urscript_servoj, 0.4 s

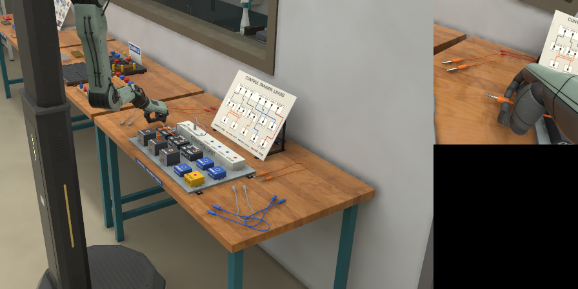R joints -49 1 77 -38 -45 84, 477 344 23, 14 30 -94, 98 -17 9, 2, tips 22 40 128, 24 68 131, 8 54 76, -13 52 67. Torso joints 774. Base. Camera -532 -1848 1078, 47 76 -44, 85 -52 1
servoj([-0.8533, 0.0140, 1.3410, -0.6609, -0.7931, 1.4640])
rq_move(250)
set_thumb([0.022, 0.040, 0.128])
set_index([0.024, 0.068, 0.131])
set_middle([0.008, 0.054, 0.076])
set_ring([-0.013, 0.052, 0.067])
set_torso([0.774])
set_base([0.000, 0.000, 0.0000])

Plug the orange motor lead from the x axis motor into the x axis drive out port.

servoj([-0.8527, 0.0095, 1.3614, -0.6502, -0.8047, 1.4498])
rq_move(255)
set_thumb([0.023, 0.044, 0.127])
set_index([0.025, 0.063, 0.129])
